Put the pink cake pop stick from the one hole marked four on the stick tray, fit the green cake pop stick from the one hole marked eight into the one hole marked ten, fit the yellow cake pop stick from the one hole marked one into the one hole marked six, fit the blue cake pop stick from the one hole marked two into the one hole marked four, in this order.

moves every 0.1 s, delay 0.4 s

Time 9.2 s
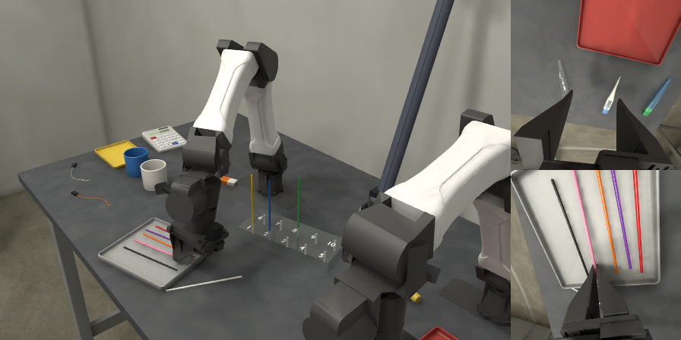C528 R457659456477597490563522575003 L541637362501600501565501424075

hold
R501497502501500499515
R501488502
R502474501
R504463499498501500500
R518462502495506497500
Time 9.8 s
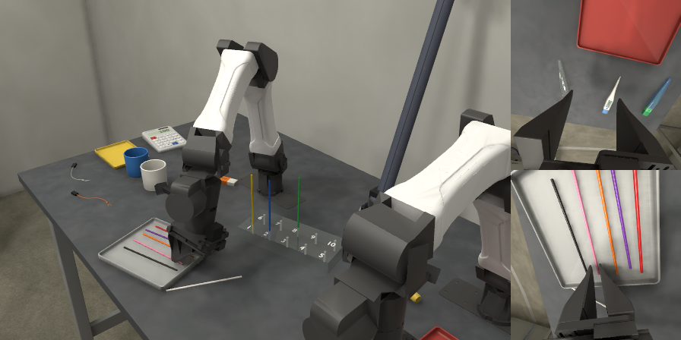C528 R457659456477597490563522575012 L541637362501600501565501424075

R535467506493511493500
R545470508493514491500
R546469508492515490500
R546468508492514490500
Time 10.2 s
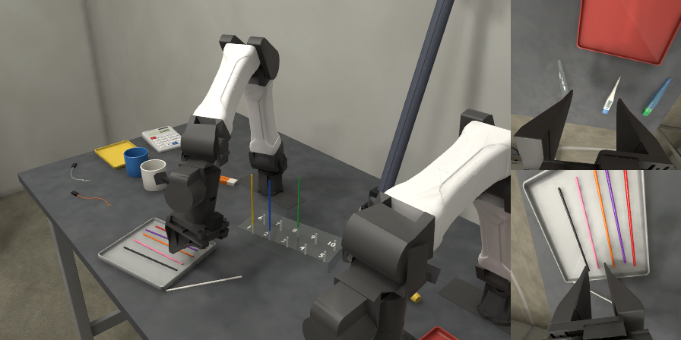C528 R458649457478597491564521574027 L541637362501600501565501424075

R546467509492513491500
R548467509491512491500
R548468509491512491500
R548470511491512490500
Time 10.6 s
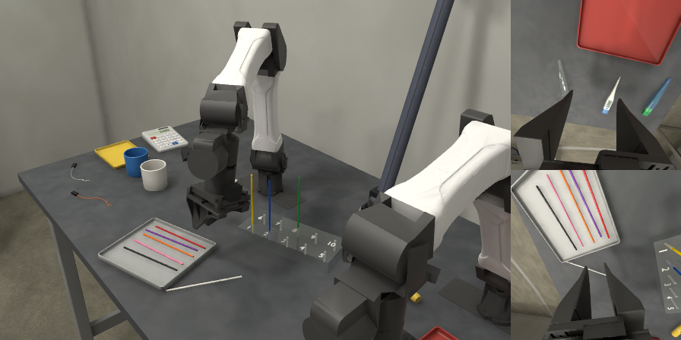C528 R475637460488598484579519558027 L541637362501600501565501424075

R547473512491511490500
R548476515490511489500
R548481518488510489500
R546493524488509488500
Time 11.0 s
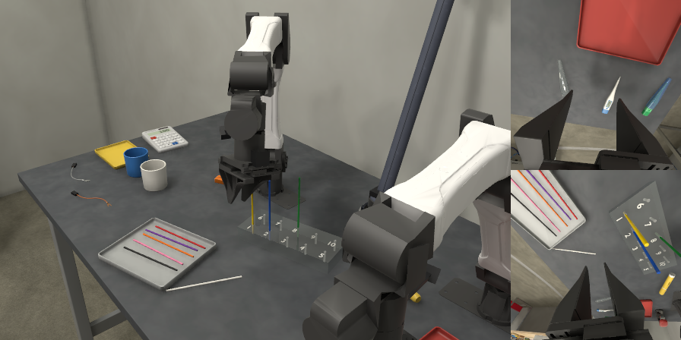C528 R492626462495597475589516544027 L541637362501600501565501424075

R541504527490507488500
R526506519494505492500
R510503507497502497500
R502501500
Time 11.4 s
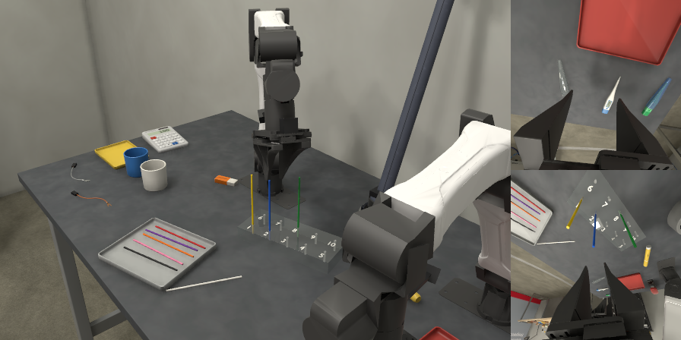C528 R513616468505591459596507527027 L541637362501600501565501424075

hold
hold
R499500500
hold
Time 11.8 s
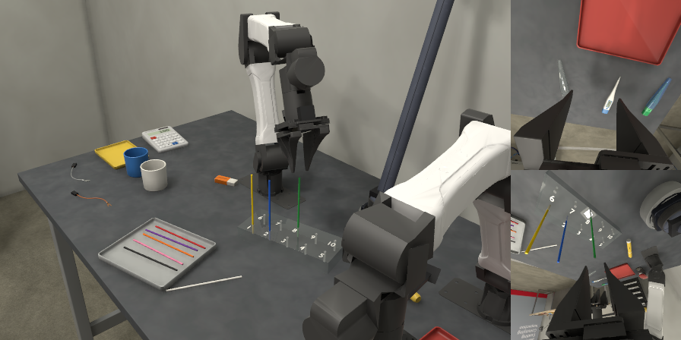C528 R522618474511587452598499521027 L541637362501600501565501424075

hold
R499511500
R500522500500501500500
R500527500
R499523499
R499516499
R500510499
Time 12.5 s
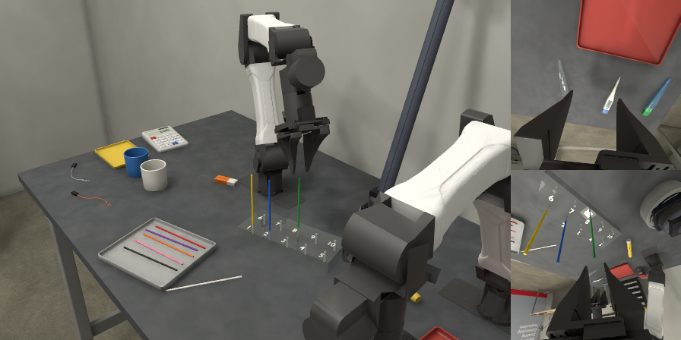C528 R522619474512587451598499522027 L541637362501600501565501424075

R499506499
hold
hold
hold
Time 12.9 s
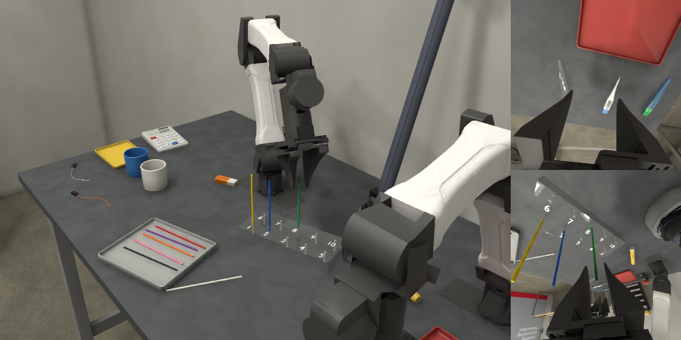C528 R522628474511587452598499521027 L541637362501600501565501424075

R499500500499500500472
hold
hold
hold
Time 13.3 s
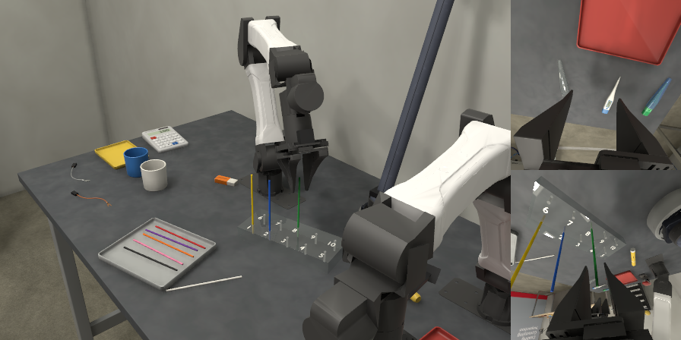C528 R522630474511587452598499521027 L541637362501600501565501424075

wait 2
R500496499
R500491499
R500485498
R500482498
R500479499
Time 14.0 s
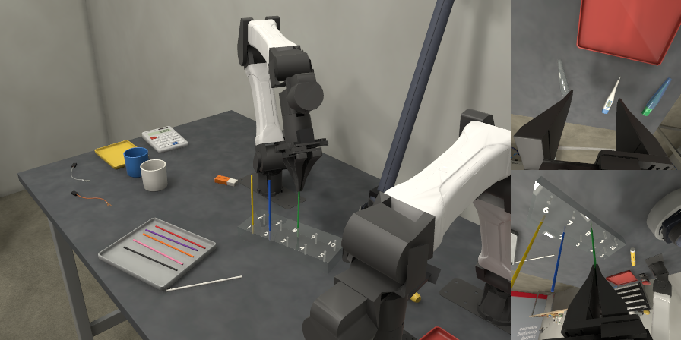C528 R522630474511587452598499521002 L541637362501600501565501424075

R502477498
R511481491499497500500
R523488484500493500500
R529494481500491500500
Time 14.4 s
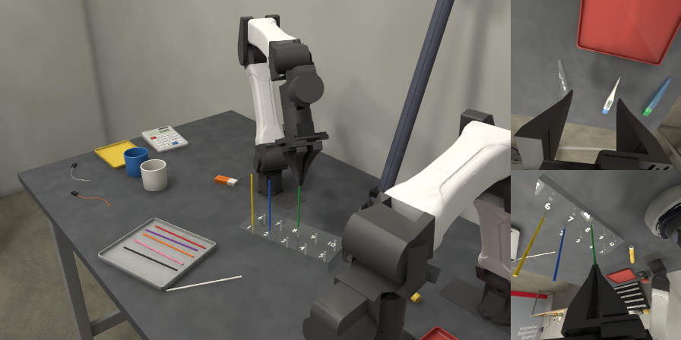C528 R522625474511587452598499521002 L541637362501600501565501424075

R531496479500492500500
R531499479499492500500
R530502479499491500500
R519506486
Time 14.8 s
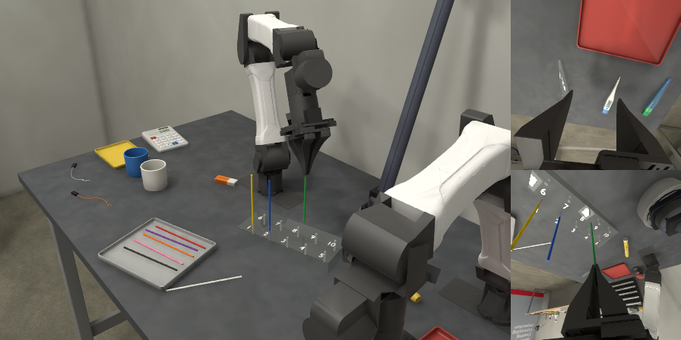C528 R527618471514587452597499526002 L541637362501600501565501424075

R508507493
R503505498499499500500
hold
hold
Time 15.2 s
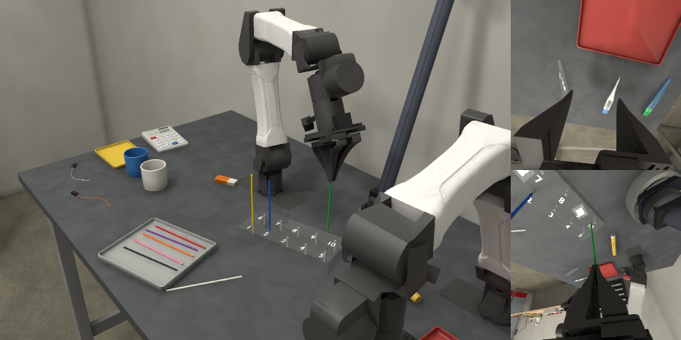C528 R539618463520587454593499538002 L541637362501600501565501424075

hold
hold
hold
hold
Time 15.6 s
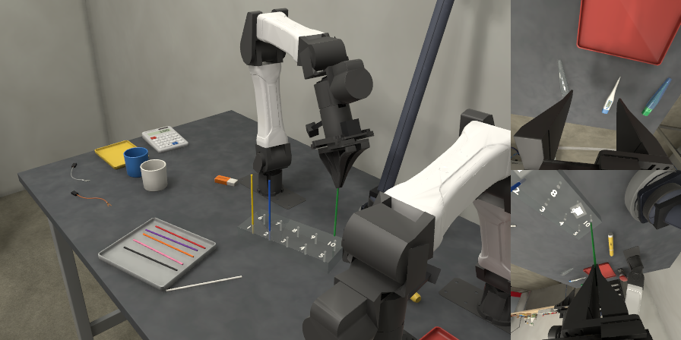C528 R541620462521586454592499539002 L541637362501600501565501424075

R500502499500500500500
R501504499
R501505500500501500500
R500505499
R501504499
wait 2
R500501500
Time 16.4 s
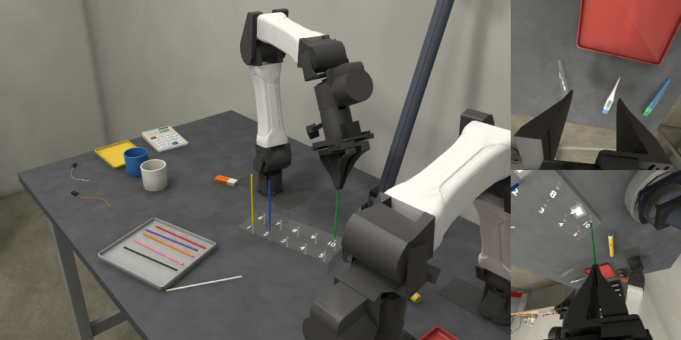C528 R541621462520587454592499539002 L541637362501600501565501424075

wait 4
R500504500
R500506500
R500506500
R500504499
R500505499
R500504500
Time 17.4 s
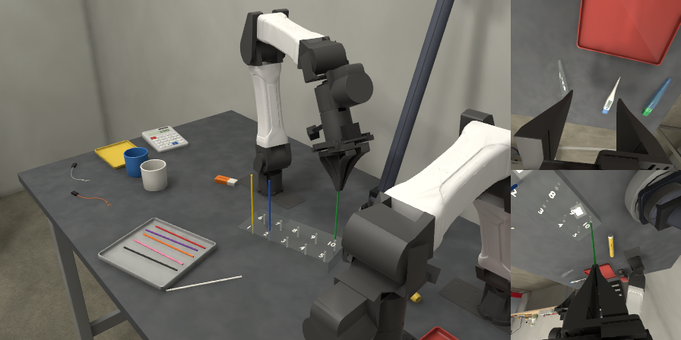C528 R541622462521587454592498539002 L541637362501600501565501424075

R500503500
R501504500
hold
hold
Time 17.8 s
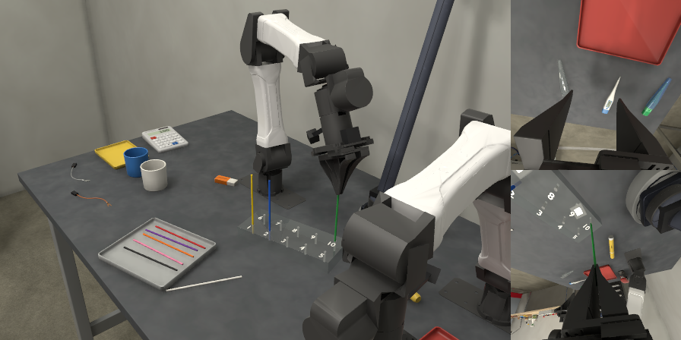C528 R541624462521587454592498539002 L541637362501600501565501424075

hold
R500504500
R500508500
R500510500
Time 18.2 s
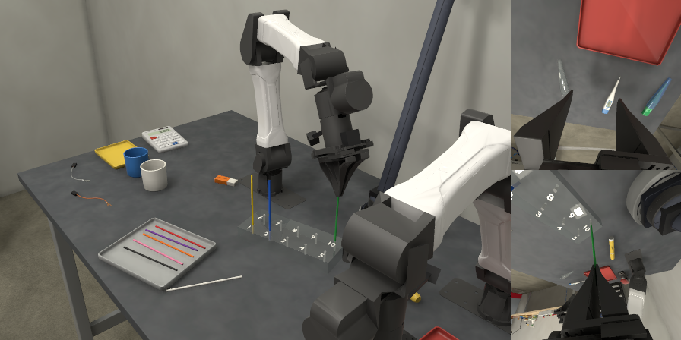C528 R541625462521587454592498539002 L541637362501600501565501424075

R499509500
R500508500
R500508501
hold
